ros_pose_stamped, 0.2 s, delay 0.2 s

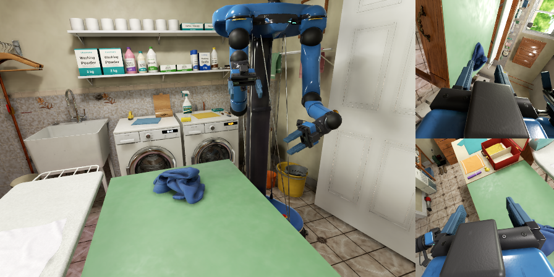R 516 -333 597, 81 -14 -57, -17 -99 0, 94. L 536 -149 376, 12 -92 -38, 5 -37 93, 50. Base. Camera 1272 -619 697, -93 16 -32, 19 98 -4
right_pose: {position: {x: 0.5164, y: -0.3335, z: 0.5975}, orientation: {x: 0.883, y: -0.077, z: 0.461, w: 0.040}}
right_gripper: {position: 0.0940}
left_pose: {position: {x: 0.5355, y: -0.1493, z: 0.3759}, orientation: {x: 0.828, y: 0.055, z: 0.033, w: 0.558}}
left_gripper: {position: 0.0500}
base: {forward: 0.0000, left: 0.0000, turn_left: 0.000}

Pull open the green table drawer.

right_pose: {position: {x: 0.5146, y: -0.3335, z: 0.5983}, orientation: {x: 0.883, y: -0.077, z: 0.462, w: 0.039}}
left_pose: {position: {x: 0.5340, y: -0.1494, z: 0.3767}, orientation: {x: 0.828, y: 0.054, z: 0.034, w: 0.558}}
base: {forward: 0.0244, left: 0.0079, turn_left: -0.013}
